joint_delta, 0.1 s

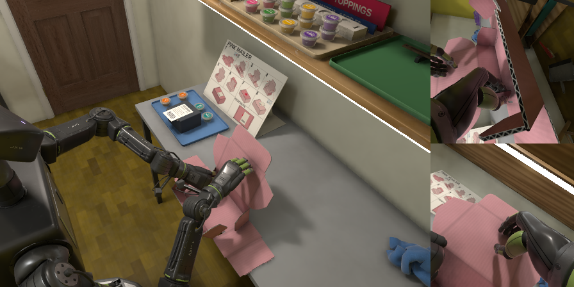R joints 33 13 -31 103 -4 -40 29, 627 -39 965, 75 25 -61, 58 19 79, 30, tips 15 24 124, 21 69 125, 4 69 125, -13 68 121, -28 72 109. L joints 71 35 -90 103 24 -49 8, 572 69 822, 63 26 -73, -39 92 0, 0, tips 12 -38 124, 22 -50 125, 3 -50 124, -13 -49 122, -28 -49 109. Torso joints 347. Base. Camera 188 -631 1775, 37 63 -68, 87 -50 0

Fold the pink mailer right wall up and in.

R524500491451502529512499t500500500i500499500m500500500r500502501l500500500 L495500496492504507500500t506471487i498515493m501506497r502505498l501500500 T499 B500500500
